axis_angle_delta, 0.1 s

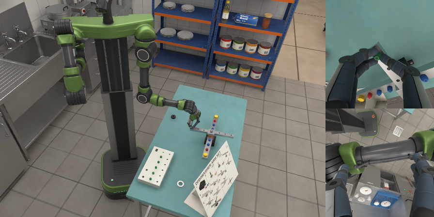R 253 -204 1658, 0 0 -100, 100 0 0, 126, tips 0 -75 146, 12 74 147, -12 74 147. L 220 568 969, 7 -4 -100, -34 94 -6, 3, tips 0 8 143, 12 -12 146, -12 -11 146. Base. Camera 1565 55 2451, -72 14 -68, 16 99 3

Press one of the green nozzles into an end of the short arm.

right position: 0.0 0.1 0.0; rotation: -0.97 -0.25 0.00 0.1
left position: 0.0 0.2 0.4; rotation: -0.89 0.46 0.00 2.6; gripper: 0.0; thumb: 0.0 -1.3 -0.6; index: 0.0 1.4 -0.6; middle: 0.0 1.5 -0.6
base: 0.0 0.0 0.0
